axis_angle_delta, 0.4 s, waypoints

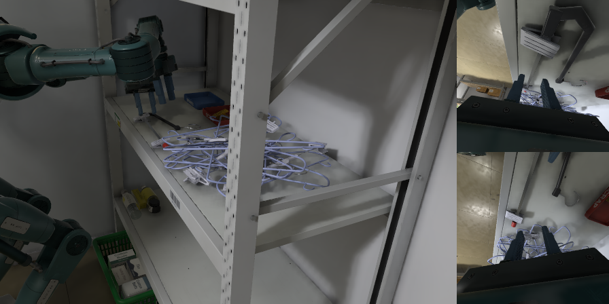R 434 -335 136, 7 -24 -97, 97 23 1, 36. L 455 -208 57, -24 -57 -79, 92 -38 0, 34. Base. Camera -322 -1239 507, 69 59 -42, 67 -75 5

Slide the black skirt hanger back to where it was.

right position: 0.0 0.0 0.0
left position: -0.3 -0.8 5.1; rotation: -0.70 0.71 0.04 0.1
base: 0.0 0.0 0.0
